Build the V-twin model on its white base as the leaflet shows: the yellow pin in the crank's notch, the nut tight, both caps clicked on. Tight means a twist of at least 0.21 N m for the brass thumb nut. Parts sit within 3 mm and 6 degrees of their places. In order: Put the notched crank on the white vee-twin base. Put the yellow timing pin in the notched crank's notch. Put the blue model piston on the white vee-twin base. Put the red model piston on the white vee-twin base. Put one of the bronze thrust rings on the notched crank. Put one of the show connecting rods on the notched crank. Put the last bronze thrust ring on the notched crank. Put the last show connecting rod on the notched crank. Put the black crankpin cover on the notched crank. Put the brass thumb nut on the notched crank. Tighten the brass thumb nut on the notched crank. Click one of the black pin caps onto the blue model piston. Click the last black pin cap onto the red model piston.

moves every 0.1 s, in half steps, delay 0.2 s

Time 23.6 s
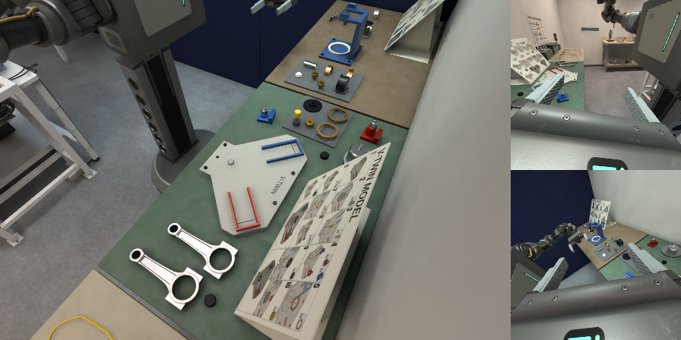C554 R457558437580529552553505416110e359560360 L507611510439507421423521560110e510623617

hold
R501508490499504504500e487490504 L506502497504496501500
R505520476501510508500e472476512 L515504494508488503500
R507536461500518514500e459464517 L523504491513480506500
R507548446500524518500e463464519 L532506490519474507500
R506554438501528520500e472472516 L538508489521470507500
R504558436501530522500e484478512 L538510487523468507500
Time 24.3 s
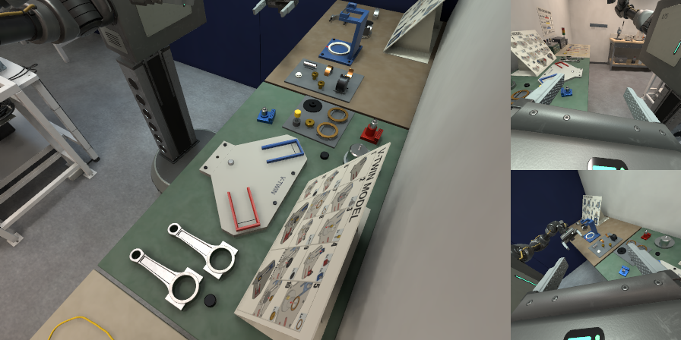C554 R458564431582535545545509411110e354555362 L511612509448511416417515554110e509623618

R502560436501530524500e495480509 L536510489523468509500
R500558439499530524500e501476508 L536510491523468507500
R497558443499530522500e505476509 L533510492523468507500
R493558445501530524500e509476507 L533510494523468507500
R489558444501530524500 L531510496521468507500
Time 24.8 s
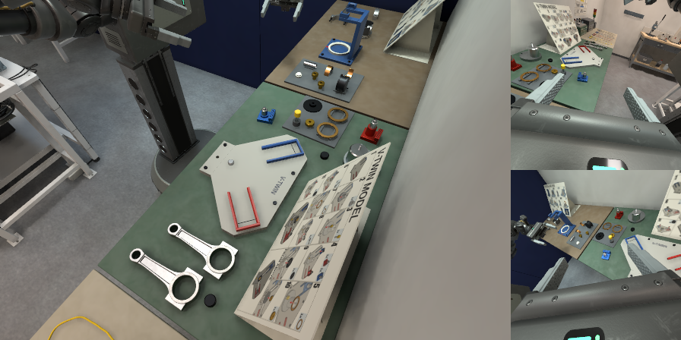C554 R459579415582552523517516403110e350549365 L520614506472527408404499529110e509619620

R487558446499530524500 L531510496521468507500
R485560448499530522500 L529510498523470509500
R483558449501530522500 L526510499523470509500
R478558451501530524500 L524510501523468507500
R476558454499530524500e530478502 L522510501523468507500
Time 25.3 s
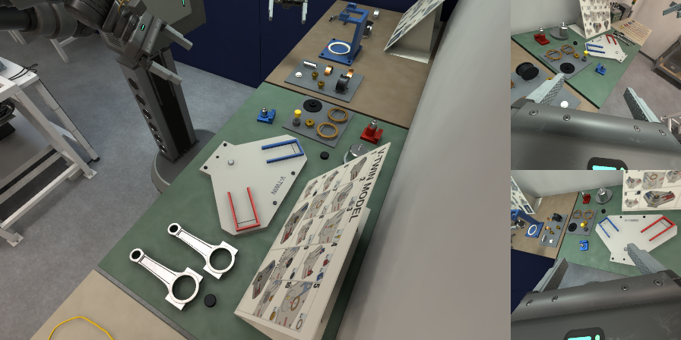C554 R456596399572570500484517403110e354545366 L529617505497547412401488497110e513608621

R474558456499530522500e532478504 L522510503523468507500
R471556458501530522500 L520510505523470509500
R469556458501530524500 L519510507523470509500
R467554459501528524500 L517510506523470507500e548476444
R466552465499526522500 L515510508521470507500e543464447
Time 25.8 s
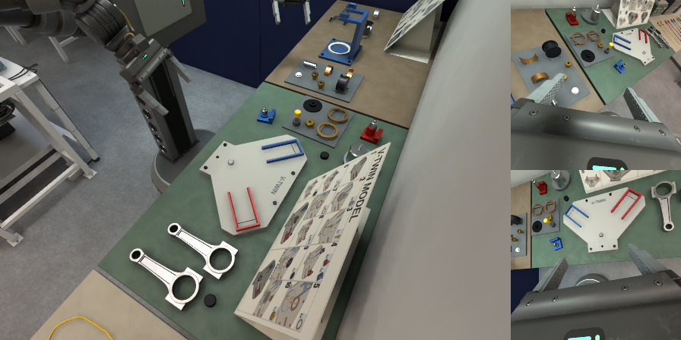C554 R449612388553583483455511411110e362541366 L534620506516564425407484466110e523601612

R467544471500524518500 L511508510519472507500e536454454
R471538474500520516500 L507506509519476507500e531436462
R477530479500516512500 L507506509520476505500e526418469
R480524485501514510500e510498497 L507506509517476506500e518414470
R485518490499510508500 L505506511517476506500e513408465
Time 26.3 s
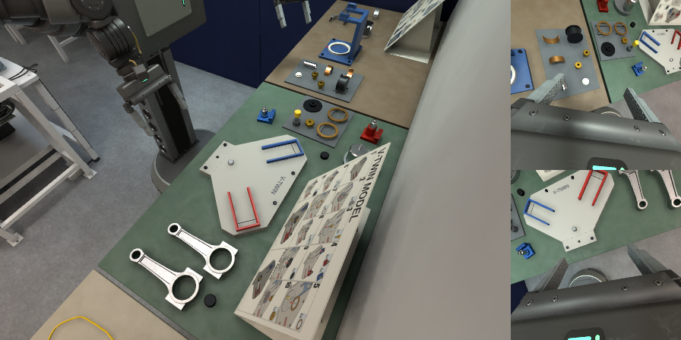C554 R442622380536590475438503421110e368541366 L537622508527576442418486444110e531591603

R495508495499504504500 L504508513521474507500e514402457
L504508517523472507500e511402447
L502508516523470509500e506406442
R498500500 L502506516521472507500e501418446
L502504514517476506500e498438451
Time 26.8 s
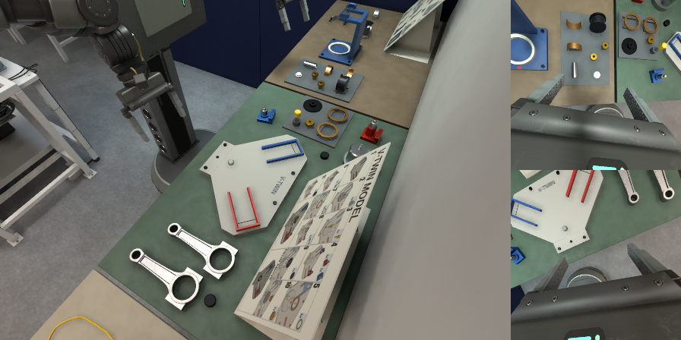C554 R439625378530591473434500425110e371541366 L539624511534587464435493424110e536567593

L501502510512484504500e499460466
L499502506
L500502502502498500500
hold
hold
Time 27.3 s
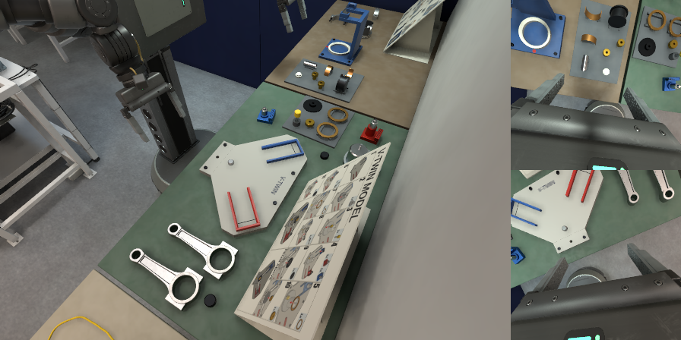C554 R439625378531591473434500425110e371541366 L539625514535591478448500415110e536553584

R500500500
B505500493
B515500479
B526499461
R503506490 L505502491 B536498447
R501506490 L504502488 B542498440
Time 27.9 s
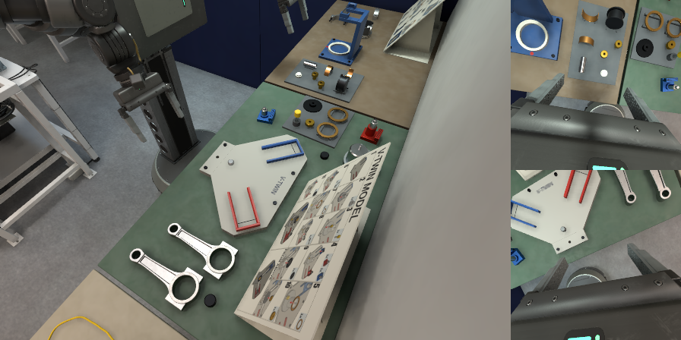C554 R437625377530591472432500427110e369541365 L540625509535591477446500416110e540553578

B545497437
B544497436
B539498444
B531499457
B522499469
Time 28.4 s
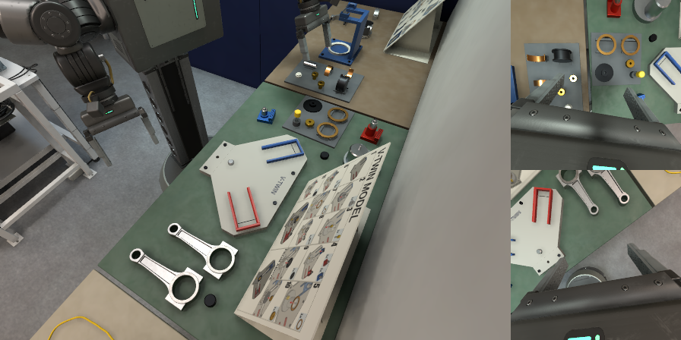C554 R421625354523591466417500444110e352541360 L553625460528591471428500431110e567553528

L499498506 B510500485
R501496506 L499498510
hold
hold
hold
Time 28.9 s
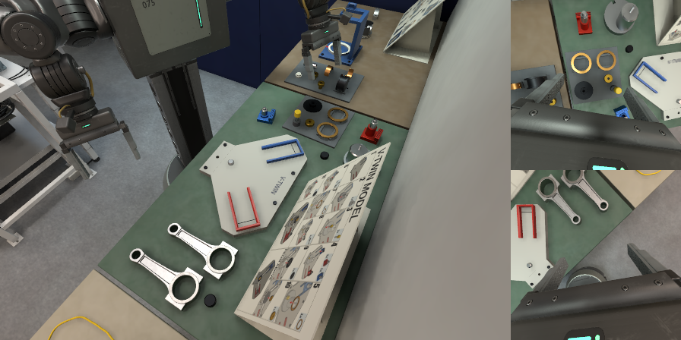C554 R414626346519591465412500452110e345541359 L554625439525591468422500438110e575553506

hold
hold
hold
hold
hold
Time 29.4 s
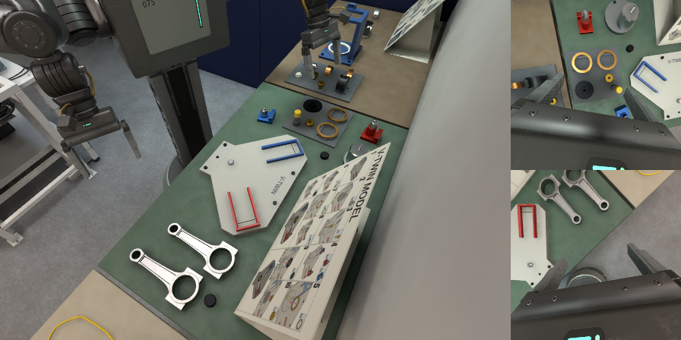C554 R414625347519591464412500452110e346541359 L554625439525591468422500438110e575553506

hold
L513506480502492502475e496490485
L525514461503484506500e492478473
L538522439505476511500e486470456
L548526424504472513500e482478439
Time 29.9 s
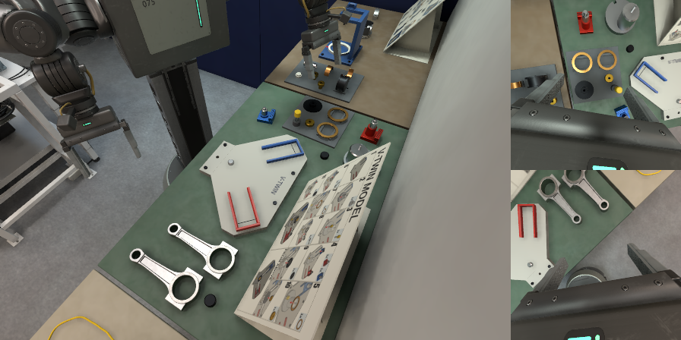C554 R414625347519591464412500452110e346541359 L556626437525592470424499435110e574551503

L551528418504468513500e485494429
L545530419506466513500
L539530422506466513500
L534530426504466513500
L530528427504466513500
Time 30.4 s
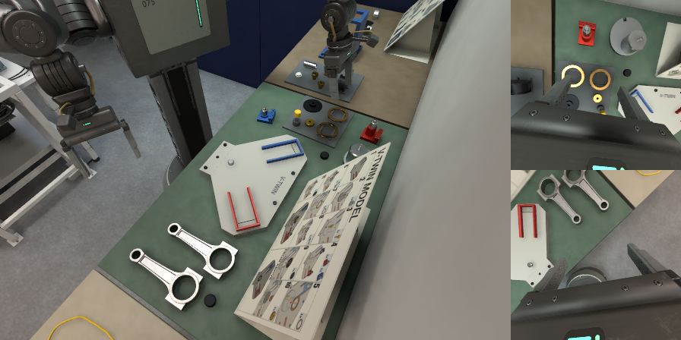C554 R414625347519591464412500452110e346541359 L567633420522596480443496418085e571550488

L524528428504466513500
L519530432504466515500
L515530435504466515500
L510530437506466513500
L506530440506468513500
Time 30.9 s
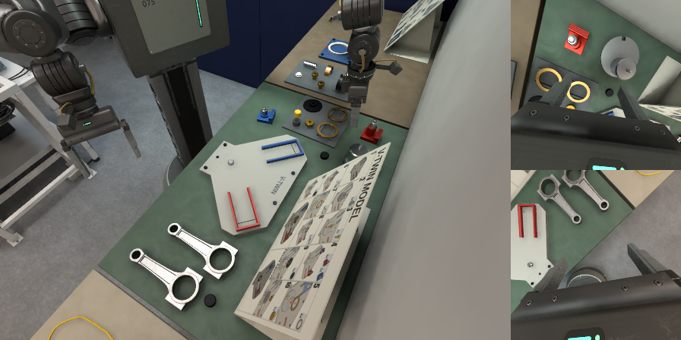C554 R414625347519591464412500452110e346541359 L575640401514599491471495404085e565556466

L503528446506468513500
L500526452505470511500
L497522461503476508500
L498516469503482506500e434538437
L498506482e459520462
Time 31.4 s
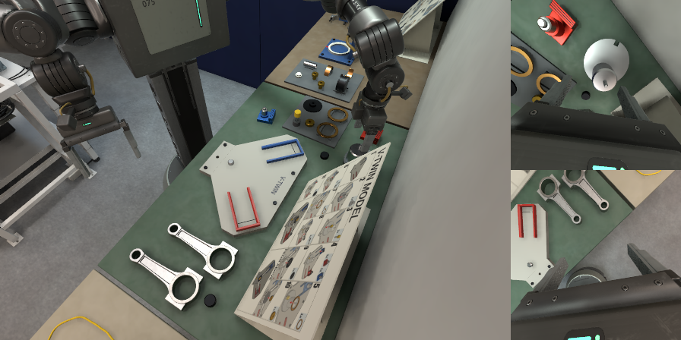C554 R414625347519591464412500452110e346541359 L577648386503600499501499400085e550568442

L499500494500496500500e487508488
hold
hold
hold
hold
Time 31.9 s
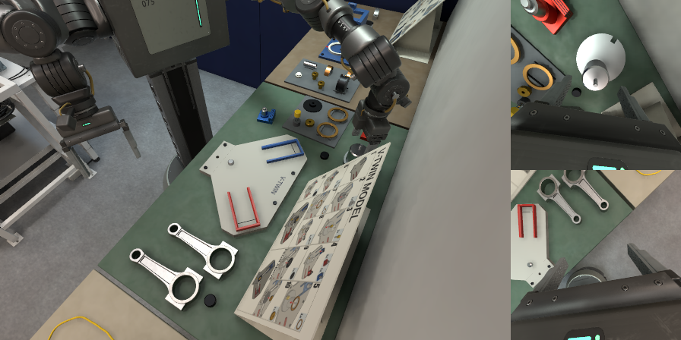C554 R414625347519591464412500452110e346541359 L576650382500600500510500401085e541573434

hold
hold
hold
L502520500
L504542501
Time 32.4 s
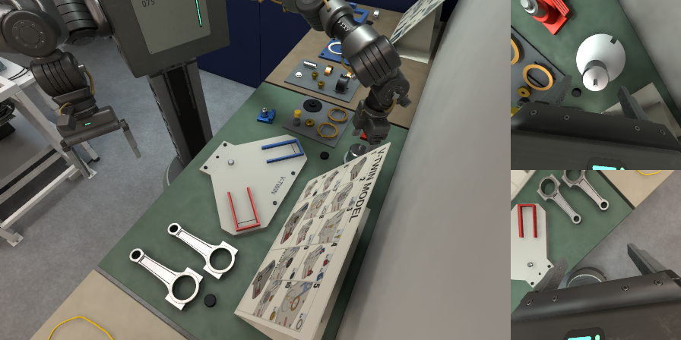C554 R414625347519591464412500452110e346541359 L576650382500600500510500401085e541573434

L504556501
L504558501
L502550502
L500536500498502498500
L500518500
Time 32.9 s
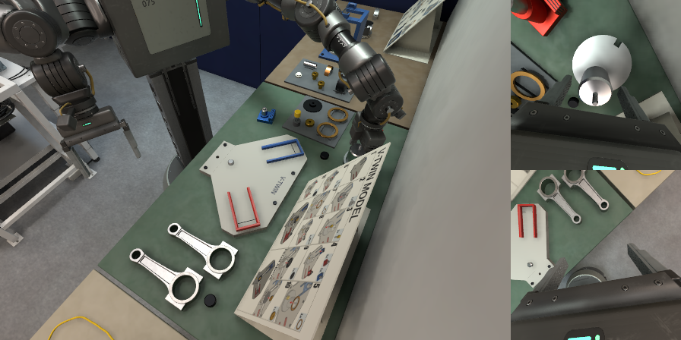C554 R414625347519591464412500452110e346541359 L577662382500600500510500401085e541580433

hold
hold
L500500500500500500460
L500500500500500500460
L500500500500500500460
L500500500500500500460
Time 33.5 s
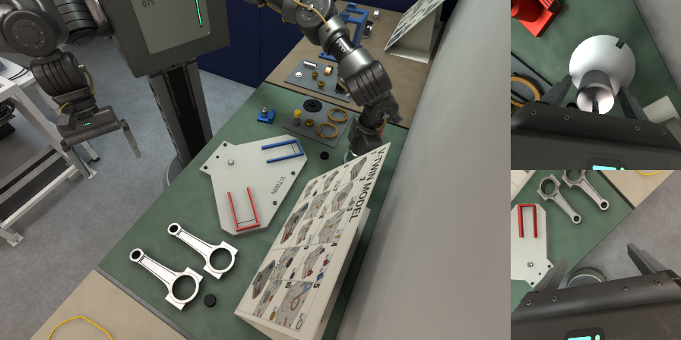C554 R414625347519591464412500452110e346541359 L577665382501600500509500400085e542583434

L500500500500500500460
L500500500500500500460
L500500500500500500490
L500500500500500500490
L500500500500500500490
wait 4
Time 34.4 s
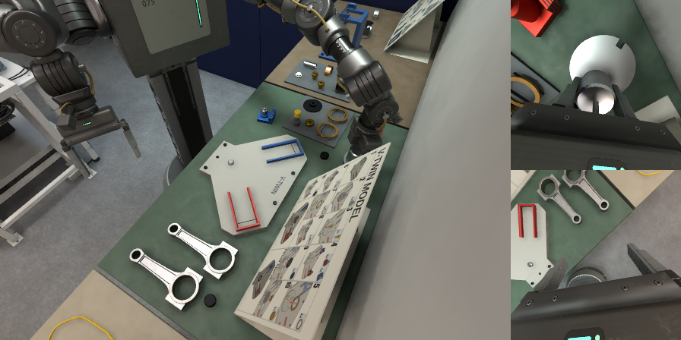C554 R414625347519591464412500452110e346541359 L577665382501600500509500400055e541583434

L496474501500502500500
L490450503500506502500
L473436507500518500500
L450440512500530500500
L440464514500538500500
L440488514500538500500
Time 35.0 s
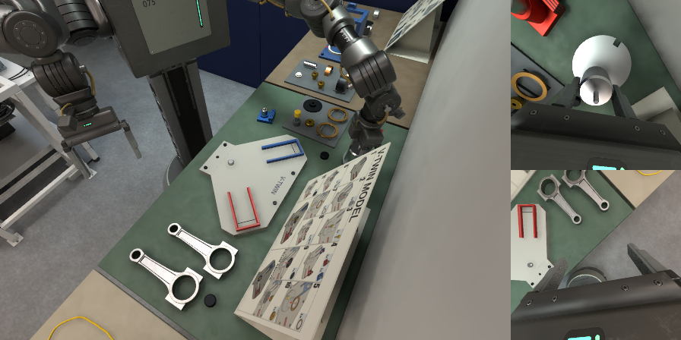C554 R414625347519591464412500452110e346541359 L575658382500600500503500400056e545576436

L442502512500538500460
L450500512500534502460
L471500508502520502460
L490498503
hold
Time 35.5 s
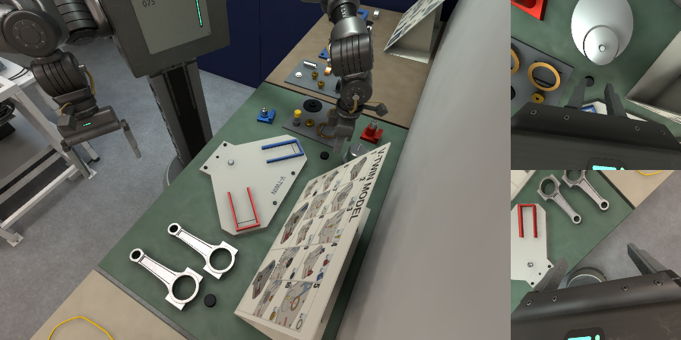C554 R414625347519591464412500452110e346541359 L560654386501600500470500405026e552567445

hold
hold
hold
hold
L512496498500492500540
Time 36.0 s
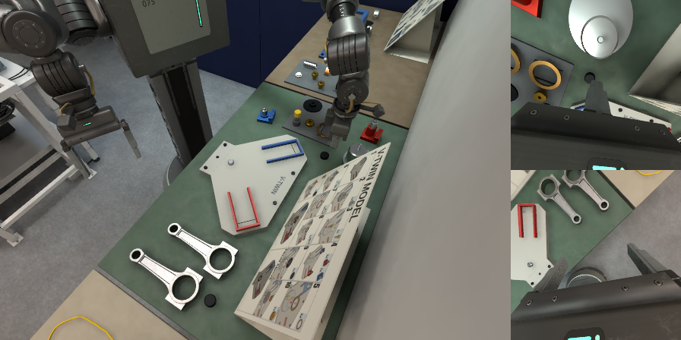C554 R414625347519591464412500452110e346541359 L558654386500600500467500406000e552567444

L527494493500482500540
L543492492500472500540
L554492491500464500540
L556490489500462500540
L552490489500464500540
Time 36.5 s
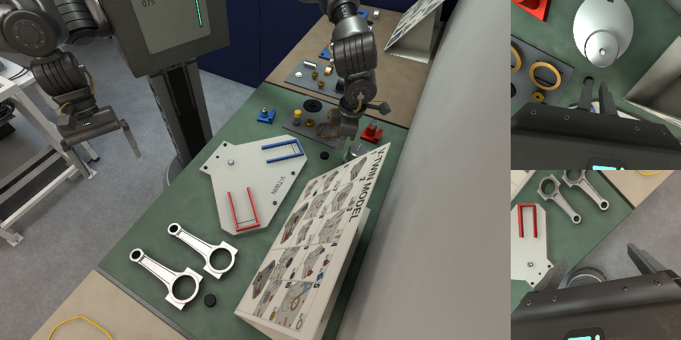C554 R414625347519591464412500452110e346541359 L563652385500600500479500402020e551568443

L544490490500470500536e464510469
L531494492500478498500e471512474
L519494496500488498500
hold
hold
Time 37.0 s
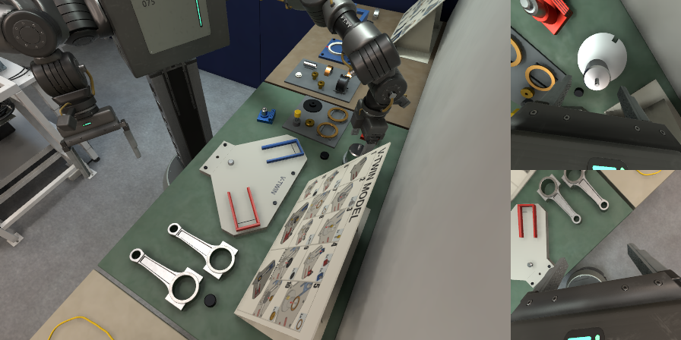C554 R414625347519591464412500452110e346541359 L576650382500600500508500400085e543572435

hold
hold
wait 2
L500522502500498500500
L500544502
L502560500
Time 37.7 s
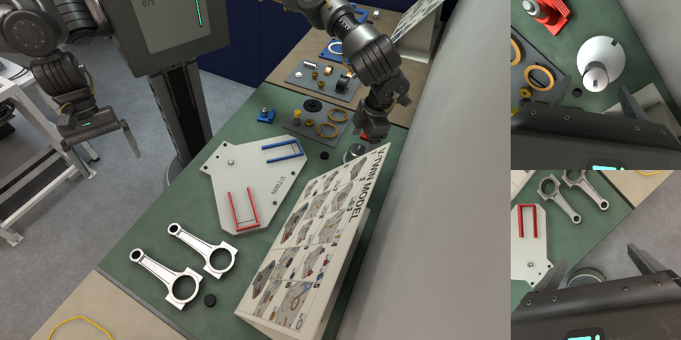C554 R414625347519591464412500452110e346541358 L576650382500600500509500400085e542573434

L502560500498498500500
L500550500
L500534500
L498518500
hold
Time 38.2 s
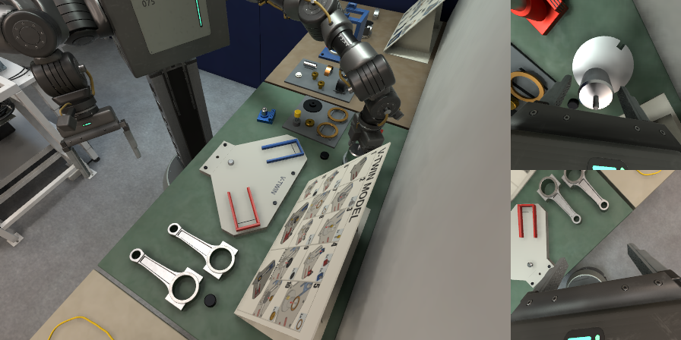C554 R414625347519591464412500452110e346541358 L577664383500600500511500401085e543582435

L500500500
L502500500500500500460
L500500500500500500460
L500500500500500500460
L500498500500500500460
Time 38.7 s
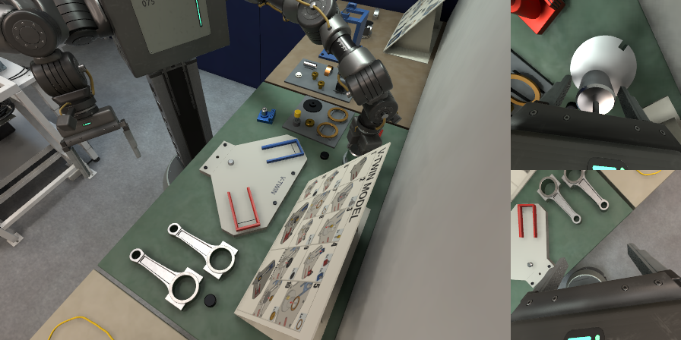C554 R414625347519591464412500452110e346541358 L577666382500600500511500401084e543583435

L500498500500500500460
L500498500500500500490
L500498500500500500490
L500498500500500500490
hold
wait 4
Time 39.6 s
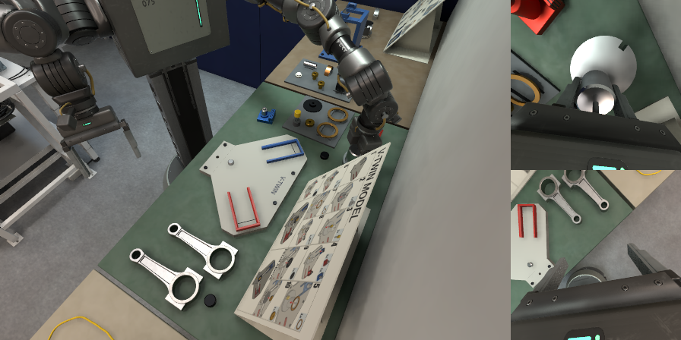C554 R414625347519591464412500452110e346541359 L577666382500600500511500401055e542583434

hold
hold
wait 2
L496472501500502500500
L487448504500506500500
L473436507498518500500
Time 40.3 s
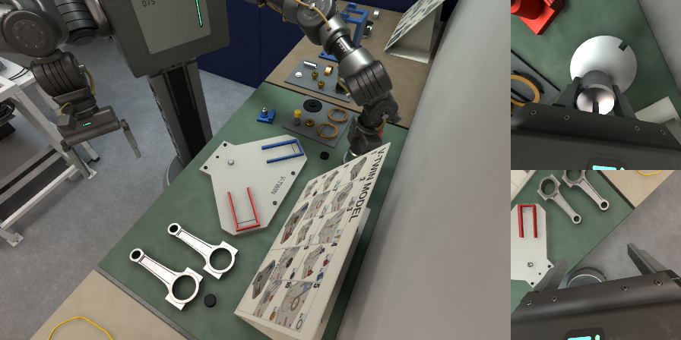C554 R414625347519591464412500452110e346541358 L576666383500600500511500401055e542583434

L452438512498530500500
L442456512498536500500
L440478512500538500500
L440492512500538500500
L440492510500538500500
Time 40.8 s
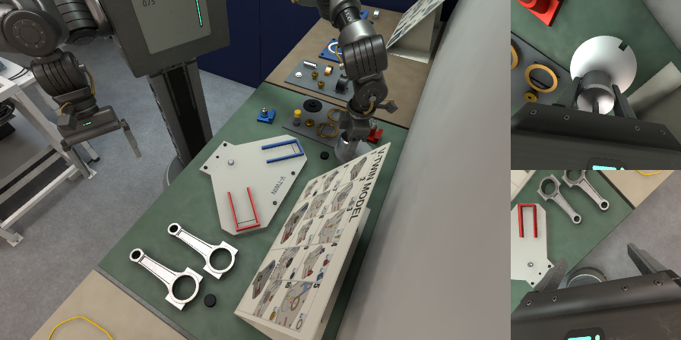C554 R414625347519591464412500452110e346541359 L566654385500600499488499401055e550570442

L440492514500538500500
L440492514500538500500e503480508
L440492514500538500500e499482504
L442494512500538500500e498484502
L440494514500538500500e496486499
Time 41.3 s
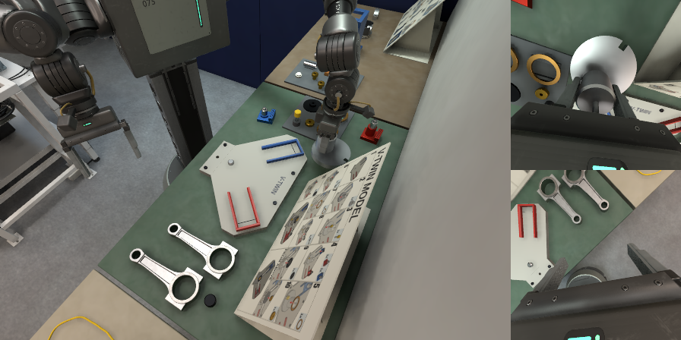C554 R414625347519591464412500452110e346541359 L551654387500600500454500411055e553565446

L442494514500536500500e496488499
L442492512498536500500e492486497
L442492512498538500500e491486495
L442494510500538500500e487484492
L444494509500538500500
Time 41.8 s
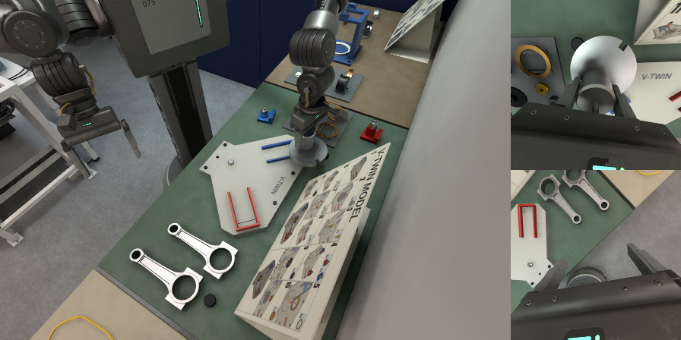C554 R414625347519591464412500452110e346541359 L535653391500600500427500432055e552562446

L446494509500538500500
L448492509500538500500
L451492508500538500500
L453492506498538500500
L455494504498536500500
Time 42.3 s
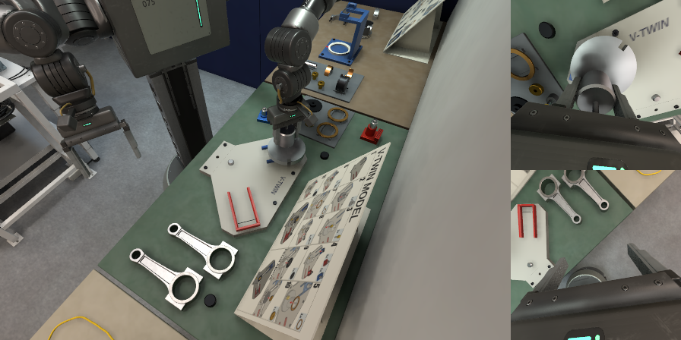C554 R414625347519591464412500452110e346541359 L521653393500600500408500462055e548559443

L457494502500536500500
L459494503500538500500
L462494501498538500500
L464494499498538500500
L466494500500538502500
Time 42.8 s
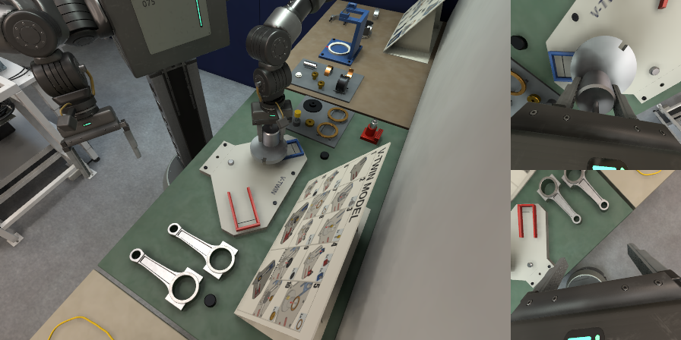C554 R414625347519591464412500452110e346541359 L510653393500600500400500496055e543558439

L468494498500536502500
L468492496498538500500e474486486
L470492496498538500500e472484486
L472494496500538500500e472488486
L474494495500536500500
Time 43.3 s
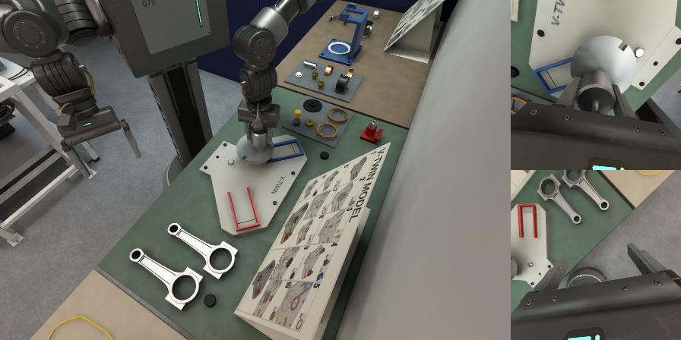C554 R414625347519591464412500452110e346541359 L501653392500600499405501530055e537556435

L477494491498538500500
L479492489498538502500
L479492489500538502500
L481492489500538500500
L483494490500536500500
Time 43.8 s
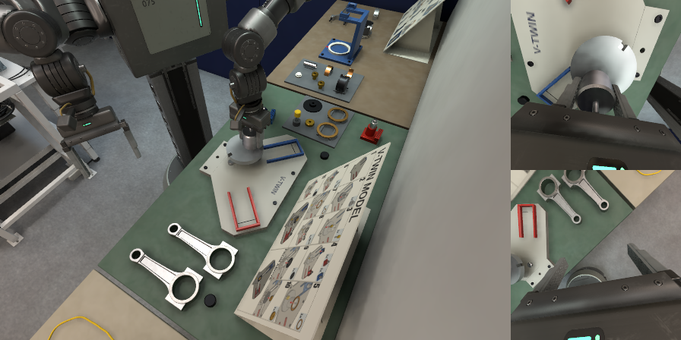C554 R414625347519591464412500452110e346541359 L495653390500600499421500561055e531554432

L483494488498536500500
L486494486498538500500
L488494486500538500500
L488494486500538500500
L488492486500536502500
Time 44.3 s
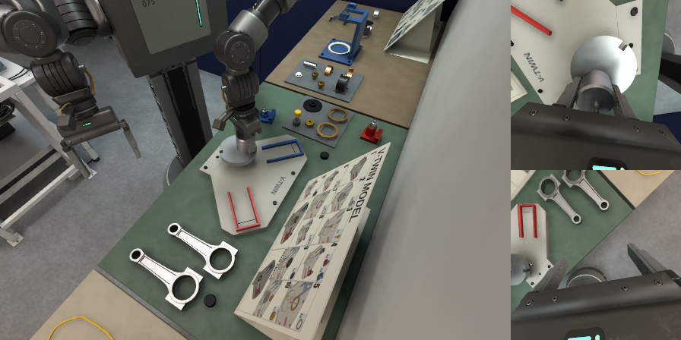C554 R414625347519591464412500452110e346541359 L490653386500600500450500587055e524552429

L486492486500536502500
L488492486500538500500
L488494486498538500500
L486494486498538500500
L488496486500536500500
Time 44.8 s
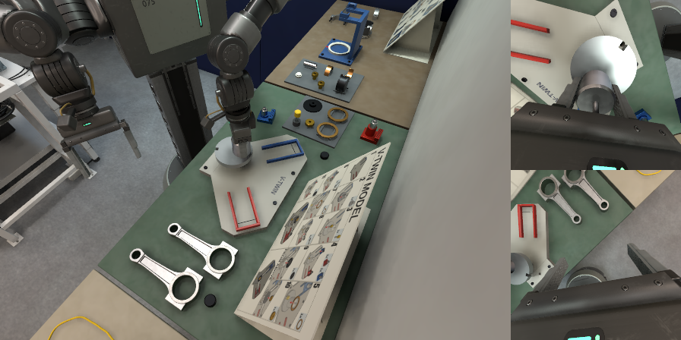C554 R414625347519591464412500452110e346541359 L488652382500600500479500598055e519551427

L488498486500536500500
L488502486500534502500
L489514490500528500500e489522489
L495522493500518500500e495528489
L496516499e497516494
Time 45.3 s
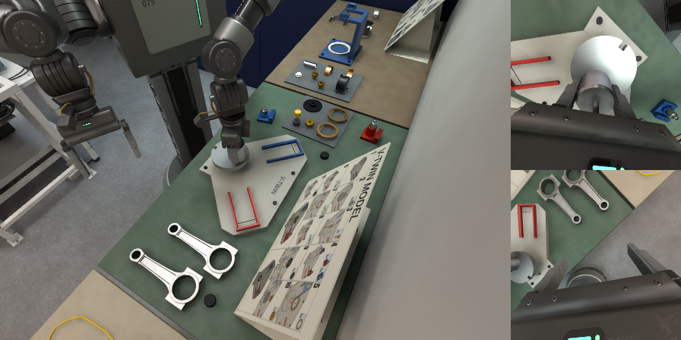C554 R414625347519591464412500452110e346541359 L484654378500600500514500599055e513552424

L500502500500504502500
hold
L499494504500500500500
hold
hold
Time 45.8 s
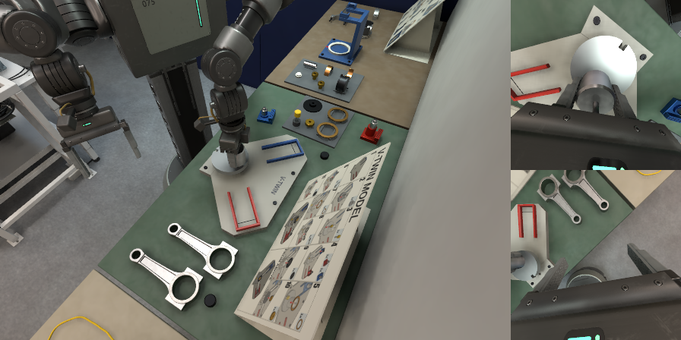C554 R414625347519591464412500452110e346541359 L484657378500600500518500598055e513555424

L500494500
hold
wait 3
L499502504
L501510506502498500500
L501514504
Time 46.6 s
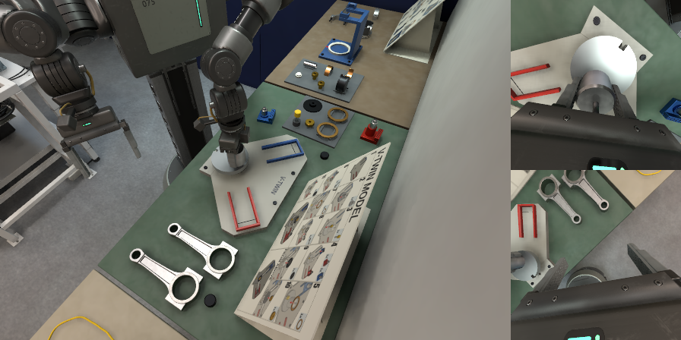C554 R414625347519591464412500452110e346541359 L484657377500600499518500598055e513555424

L500512502e506518497
L498510500e510522497
L500510502e508522497
hold
L500500502
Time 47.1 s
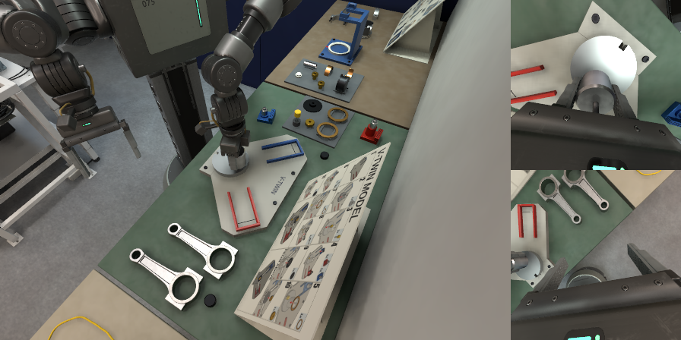C554 R414625347519591464412500452110e346541359 L484661378500600500517500598055e514559423

hold
hold
hold
hold
hold
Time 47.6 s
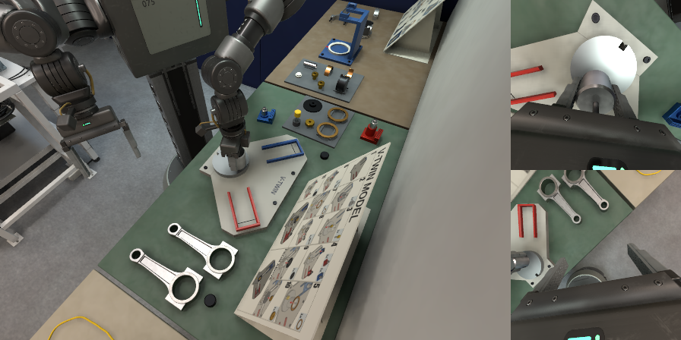C554 R414625347519591464412500452110e346541359 L484662378500600500517500598055e515561422

hold
L500504500500500502515
L500504500500500502513
hold
L500500500500500500500
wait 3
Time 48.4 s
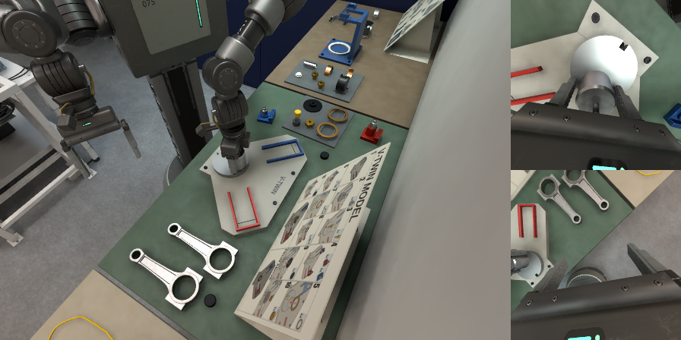C554 R414625347519591464412500452110e346541359 L484662378500600500517500598068e515561422

hold
hold
hold
hold
L500474500
L502446500
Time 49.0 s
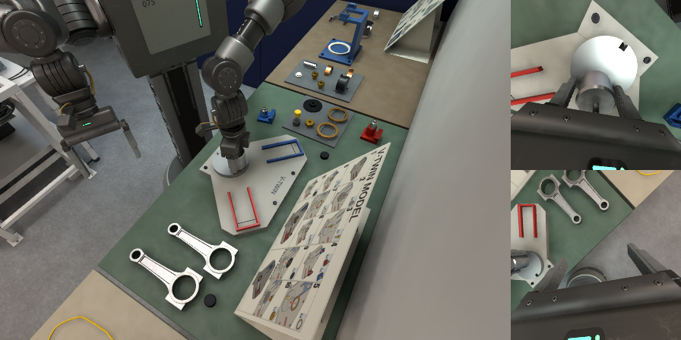C554 R414625347519591464412500452110e346541359 L484662378500600500517500598068e515561422

L504422503
L505414507500496502500
L514426516498482502500
L527446526497470504478
L534470531495464505500
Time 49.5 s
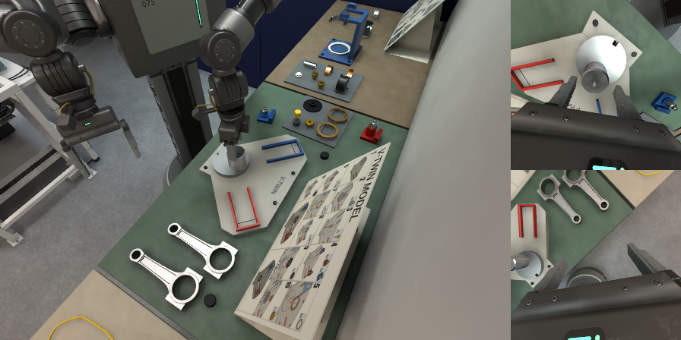C554 R414625347520591464412500452110e346541359 L485646379499600499515501599068e516551426

L536490531495462505500
L536500533495460505500
L534504533495462505500
L534506533497462506500
L534508533497462506500
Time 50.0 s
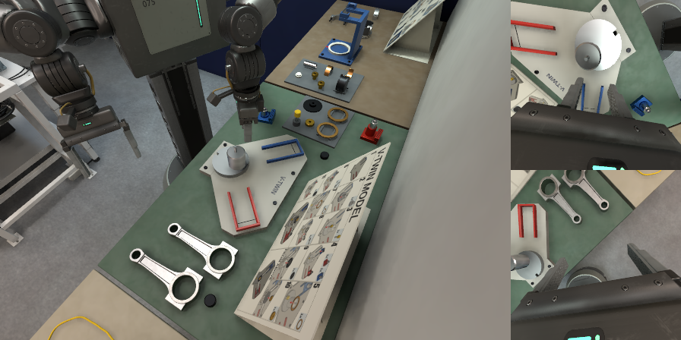C554 R414625347519591464412500452110e345541359 L494641388496600493478506597046e534547437

L536506533495462505500
L536506533495462505500
L536506533495462505500
L534506533496462503500e540502536
L534506533496462503500
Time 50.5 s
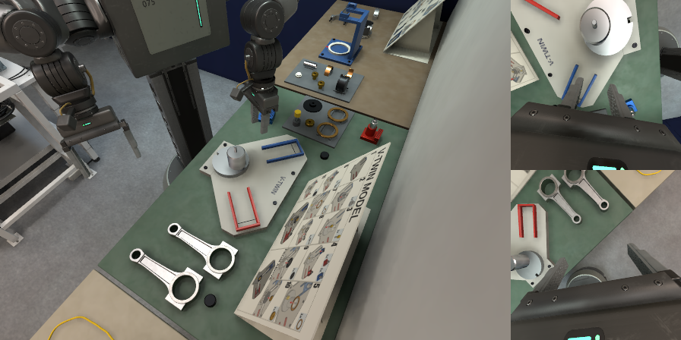C554 R414625347520591464412500452110e345541359 L503642396494599488448507585046e545550444

L536504533495462505500
L536506533495462505500
L536506533495462505500
L536506533497462506500
L536504531497462506500
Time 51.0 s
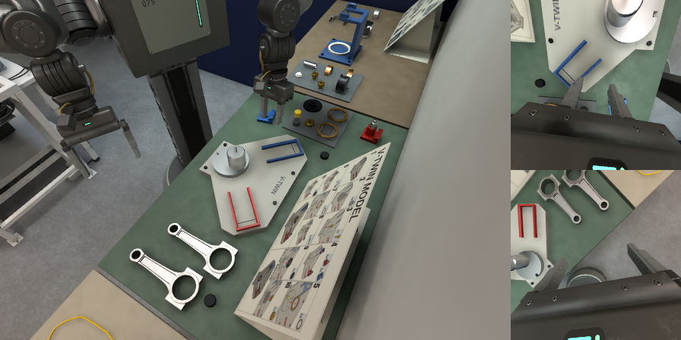C554 R414625347519591464412500452110e345541359 L512644405495598482421508561046e556552455

L536506531496462503500
L536506533496462503500
L536506533495462505500e526502544
L538504533495462505500
L538504533495462505500
